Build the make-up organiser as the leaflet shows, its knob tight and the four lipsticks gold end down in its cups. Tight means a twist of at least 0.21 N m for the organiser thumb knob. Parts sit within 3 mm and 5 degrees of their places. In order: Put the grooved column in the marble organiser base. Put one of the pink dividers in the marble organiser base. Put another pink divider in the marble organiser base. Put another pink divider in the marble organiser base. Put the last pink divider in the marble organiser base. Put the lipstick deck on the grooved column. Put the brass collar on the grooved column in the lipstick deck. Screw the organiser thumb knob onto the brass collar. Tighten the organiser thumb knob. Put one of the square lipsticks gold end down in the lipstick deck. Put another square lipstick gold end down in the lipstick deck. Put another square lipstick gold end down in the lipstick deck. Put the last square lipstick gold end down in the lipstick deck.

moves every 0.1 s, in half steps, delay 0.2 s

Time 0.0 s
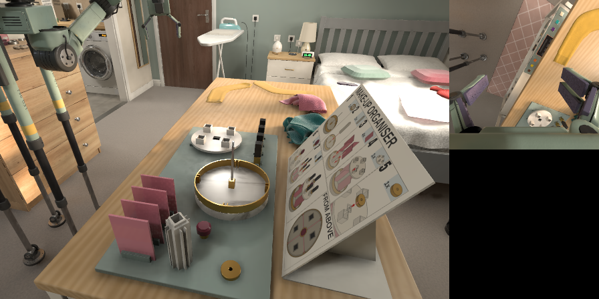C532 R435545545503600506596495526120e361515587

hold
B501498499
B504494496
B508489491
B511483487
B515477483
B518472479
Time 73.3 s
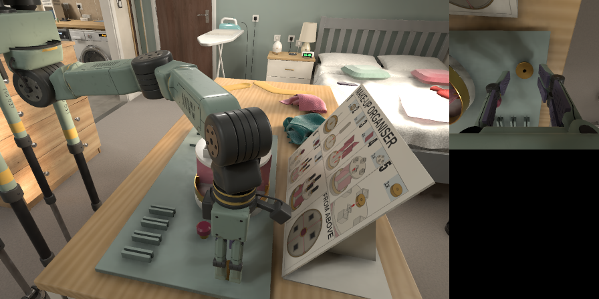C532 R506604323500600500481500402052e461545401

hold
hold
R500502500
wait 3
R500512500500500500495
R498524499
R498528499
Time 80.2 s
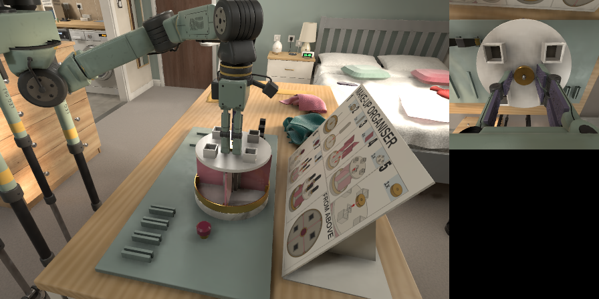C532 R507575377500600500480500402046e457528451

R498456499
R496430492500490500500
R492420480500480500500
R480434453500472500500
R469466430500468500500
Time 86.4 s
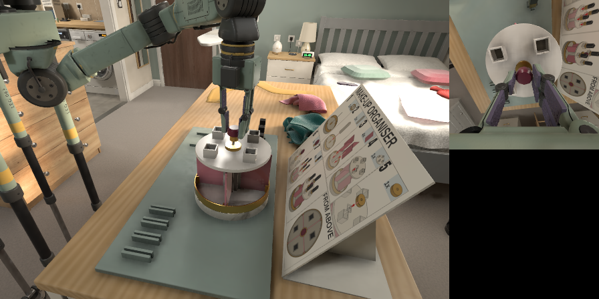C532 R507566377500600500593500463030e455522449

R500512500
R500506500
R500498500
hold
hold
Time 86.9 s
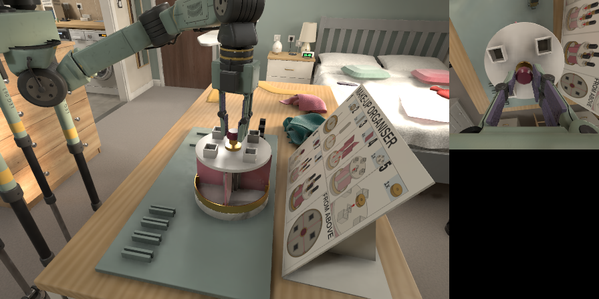C532 R507568377500600500593500464030e456523450

hold
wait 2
R500498500500518500500
R500500500500554500500
R500504500500582500500
R500506500500592500500
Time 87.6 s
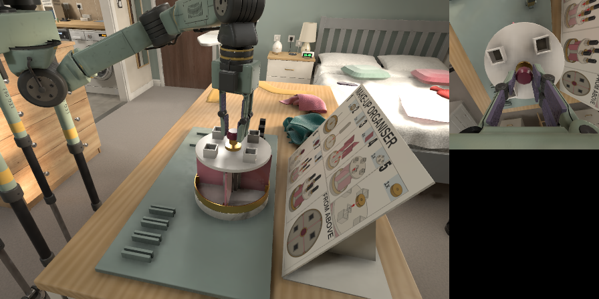C532 R507568377500600500589500455030e456523450

R500506500500592500500
R500504500500592500500
R501504498500592500500
R501504498500592500500
R501504498500592500500
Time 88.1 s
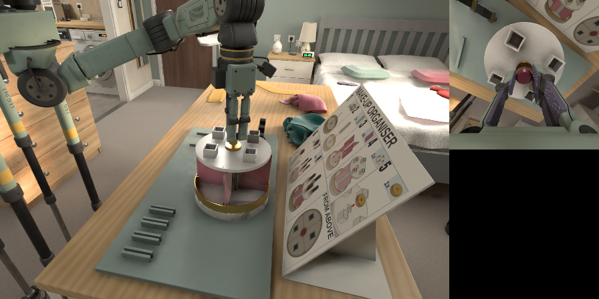C532 R507568377500600500525500403030e457528450

R501504498500592500500
R501504498500594500500
R501504498500592500500
R499504497500592500500
R499504497499592502500
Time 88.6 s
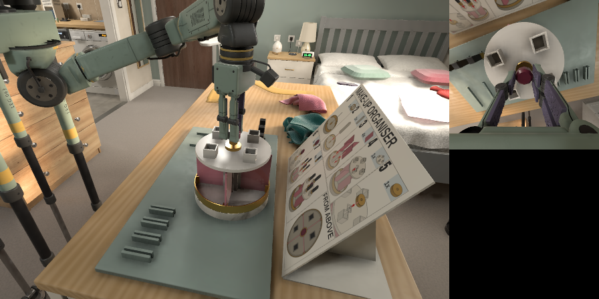C532 R507568377500600500443500418030e459531449

R499504497499594502500
R499504497500592500500
R499502497499594502500
R499504497499592502500
R499504497499594502500
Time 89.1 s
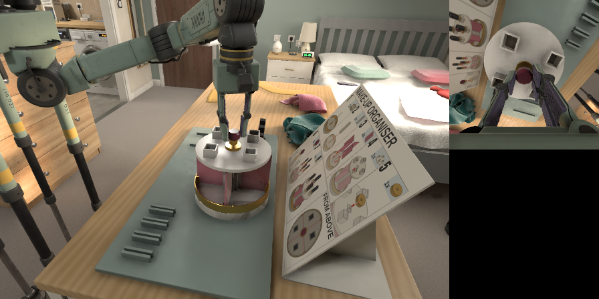C532 R507568377500600500400500490030e460534449

R498504499499592502500
R498502499499594502500
R498504499499592502500
R499504497499594502500
R499502497499594502500
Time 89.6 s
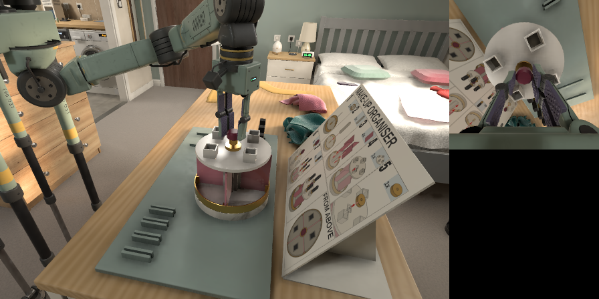C532 R507568377500600500428500569030e461537449

R498502499499592502500
R498504499500592500500
R498504499500592500500
R498502499499594502500
R498502499499594502500
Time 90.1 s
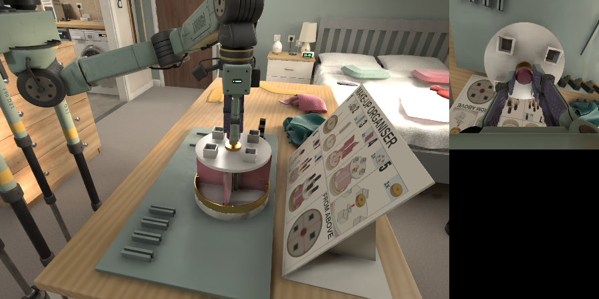C532 R507568377500600500505500600030e461539448

R498502499500568500500
R498502499500530500500
hold
hold
R500500500500500500500
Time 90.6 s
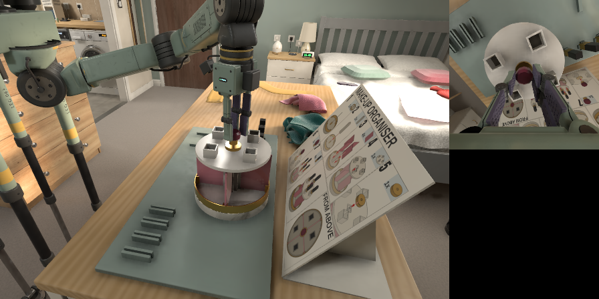C532 R507568377500600500559500581030e462540448

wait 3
R498500499500454500511e486454510
R498502499500406500500e478434514
R500504500499390502500
R502502501499390502500
R502500501500390500500
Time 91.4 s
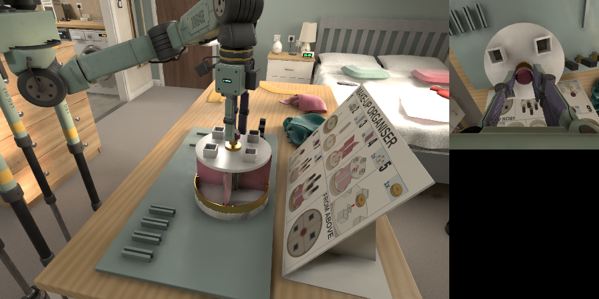C532 R507568377500600500529500596034e459533450

R500498500500390500500
R500500500500390500500
R500500500500388500500
R500500500500388500500e496488499
R499498502500388500500
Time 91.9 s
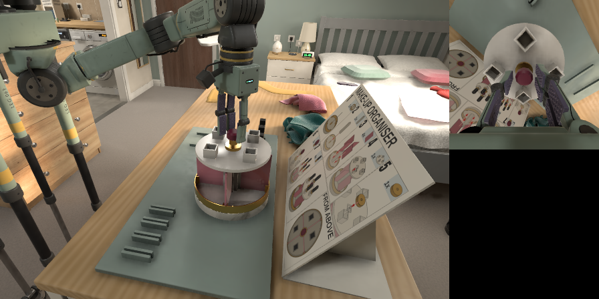C532 R507568377500600500433500574041e457528450

R500500500500388500500
R500500500500388500500
R500500500500390500500
R500500500500388500500e494486498
R500500500500392500500e502504501
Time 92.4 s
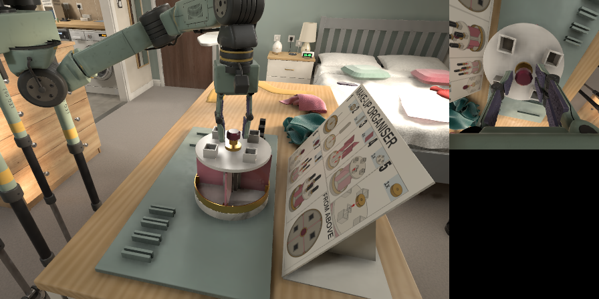C532 R507568377500600500402500480041e456523450

R500500500500392500500
R499500502500390500500e498494499
R499498502500390500500e500498500
R500500500500392500500e504508499
R500502500500392500500
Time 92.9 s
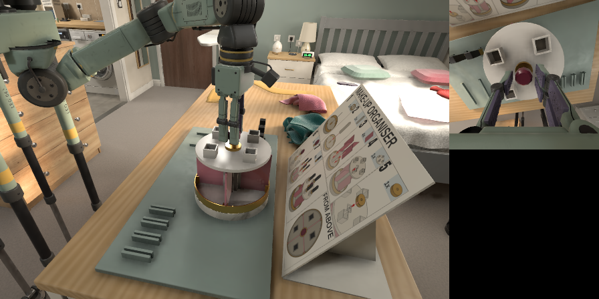C532 R507568377500600500468500405041e455521450

R500500500500390500500e501500498
R500498500500390500500e503504499
R500500500499390502500
R500500500500388500500e503502499
R500500500500388500500
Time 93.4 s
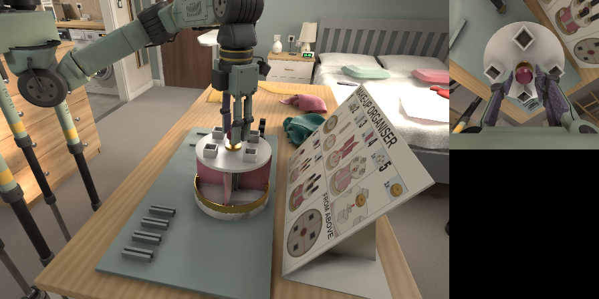C532 R507568377500600500564500424041e455522450

R500502500500398500500
R500500500502436501500
R500498500500478500500
R500500500500496500500
hold
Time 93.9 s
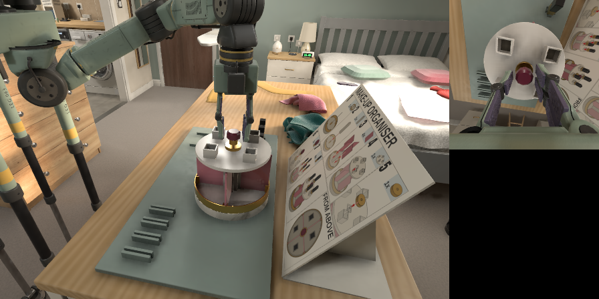C532 R507568377500600500600500503041e454519449

R500500500
R500500500500508500460
R500500500500546500500e508518503
R500500500500588500500
R500502500499606502500
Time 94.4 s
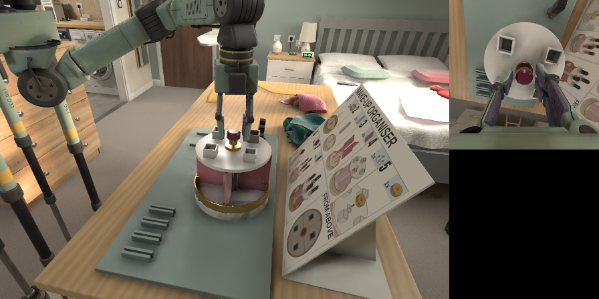C532 R507568377500600500600500503039e454519449

R500502500500610500500
R500502500500612500500
R500502500500610500500
R500502500499610502500
R501502498499612502500
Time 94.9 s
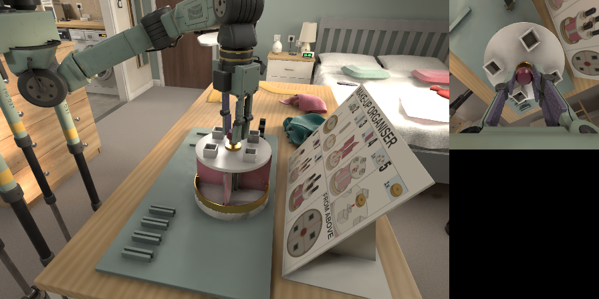C532 R507568377500600500562500421030e457526450

R499502497500610500500
R499502497500610500500
R500502500499612502500
R500502500499612502500
R498502499500612500500e500498500
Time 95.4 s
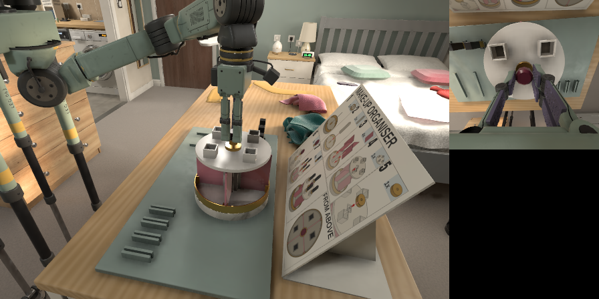C532 R507568377500600500464500407030e458530450

R499502497500610500500
R499502497499612502500
R498502499499612502500e503506499
R498502499500610500500e497490501
R498502499499608502500
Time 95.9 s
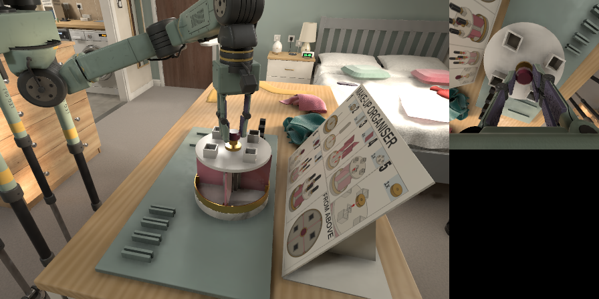C532 R507568377500600500401500483030e459532450

R498502499499612502500
R498502499500612500500e503506499
R498502499500610500500e496486501
R498502499499610502500
R498502499500612500500
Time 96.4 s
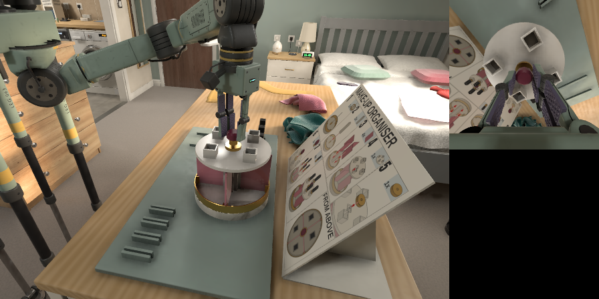C532 R507568377500600500435500576030e459533450

R498502499500608500500
R498502499500582500500e501498498
R498502499500550500500e496484501
R500502500499540502500
R500502500500536500500
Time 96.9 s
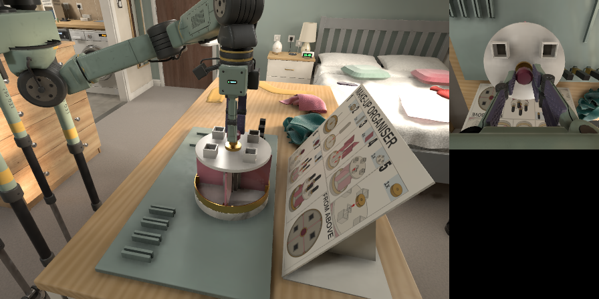C532 R507568377500600500523500597030e459533450

R498502499500536500500
R500502500500534500500
R500502500500522500500
hold
hold
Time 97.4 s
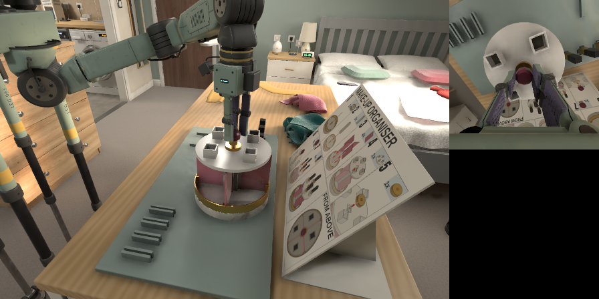C532 R507568377500600500555500584030e459532450

R500502500500454500511
R500502500500408500500
R500502500500388500500
R500498500500390500500e492474499
R500498500500390500500
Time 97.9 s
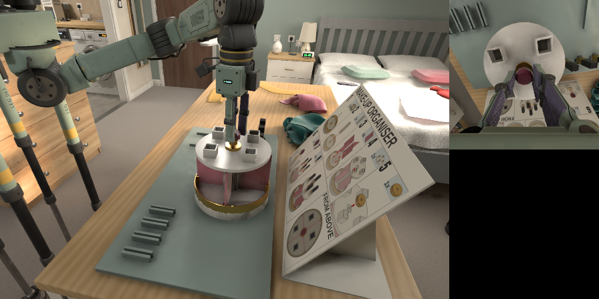C532 R507569377500600500528500596034e459531450

R500500500500390500500
R500500500500388500500
R500498500500392500500
R500500500500390500500
R500500500500388500500
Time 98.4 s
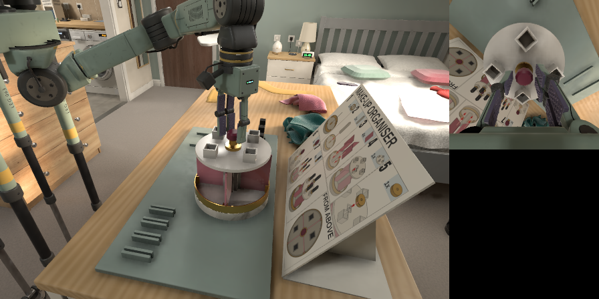C532 R507569377500600500431500572041e456525450

R500500500500388500500e496494501
R500500500500392500500
R500500500500392500500e501504503
R500498500500390500500e503506503
R499500502500386500500
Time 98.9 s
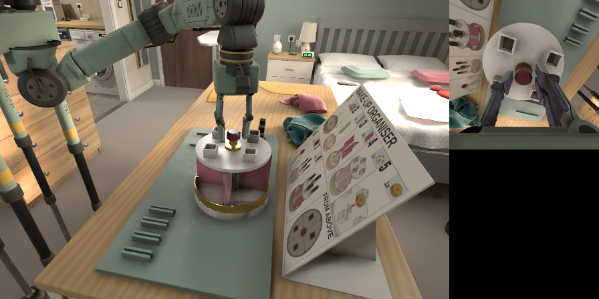C532 R507569377499600500402499478041e455522449

R500502500500388500500e499502502
R500500500500388500500e502506501
R502500501500390500500
R500500500502390501500e497498501
R498500499502392501500e501502498
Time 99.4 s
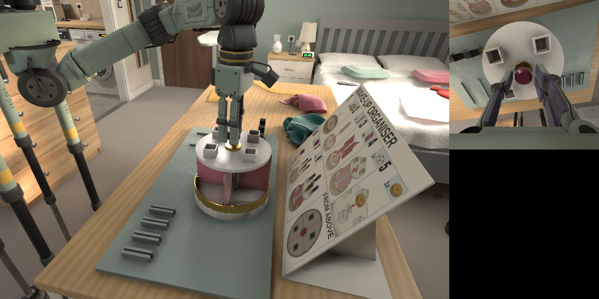C532 R507569377499600500469499405041e455522450

R500500500500388500500e502506501
R502500501500390500500e501504503
R500500500500388500500
R500500500500390500500e502502501
R500500500502390501500e502506501
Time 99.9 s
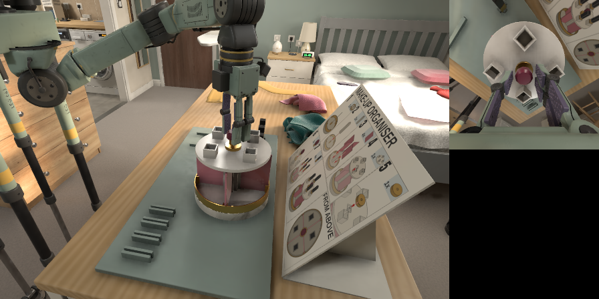C532 R507569377500600500566500425041e455522450

R500502500502396501500
R500500500500436500500
R500498500500476500500
R500500500
hold
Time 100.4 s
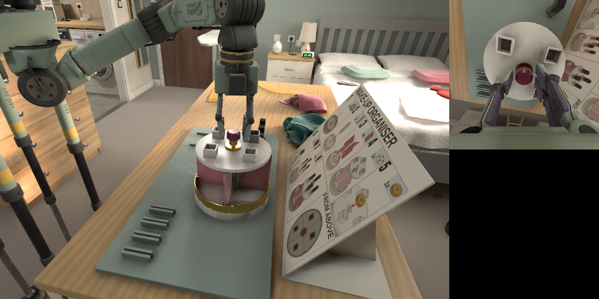C532 R507569377500600500600500505041e455521449

hold
hold
R500500500500546500460
R500500500500592500500
R500500500500610500500
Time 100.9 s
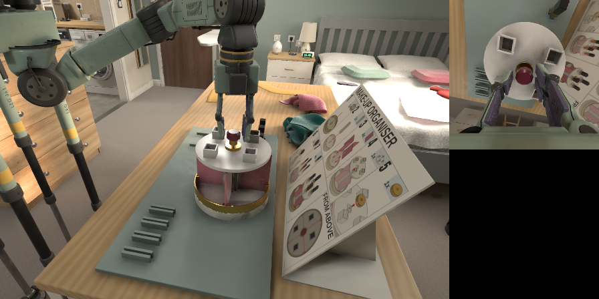C532 R507569377500600500600500502041e454520449

R500500500498610499500
R500500500498610499500
R500500500500612500500
R500500500500610500500
R500500500500610500500
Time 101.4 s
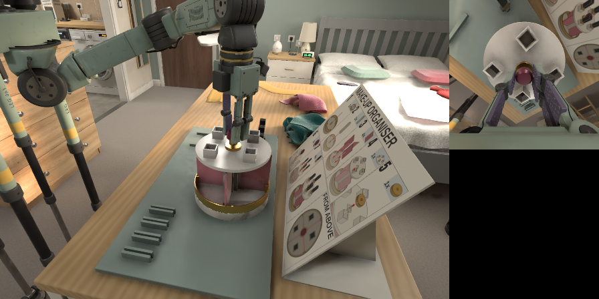C532 R507569377500600500554500416030e457526450

R501500498500610500500e509526499
R501500498500604500500
R501500498500580500500
R500500500500554500500
R500500500500540500500
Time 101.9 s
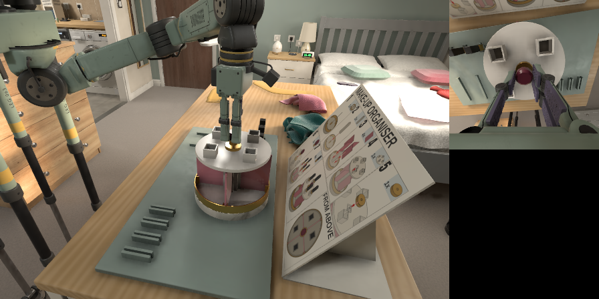C532 R507569377500600500460500408030e459531450

R501500498499536502500
R499500497499536502500
R499500497500542500500e496490501
R498500499498568499500e495486502
R500500500497594501500
